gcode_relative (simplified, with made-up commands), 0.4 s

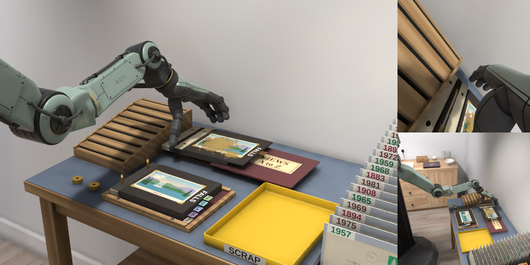R 606 536 50, 23 -24 -94, 73 68 0, 115, tips 20 -35 135, 28 146 135, 5 147 135, -16 147 131. Base. Camera 394 -822 666, 14 90 -41, 99 -17 -2

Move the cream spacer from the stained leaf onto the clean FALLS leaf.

G91 G1 X-0.5 Y-0.8 Z-14.7 A0.0 B0.0 C0.5 S115.2
M100 (thumb) 0.0 6.0 3.2
M100 (index) 0.0 -3.5 1.2
M100 (middle) 0.0 -1.3 0.0
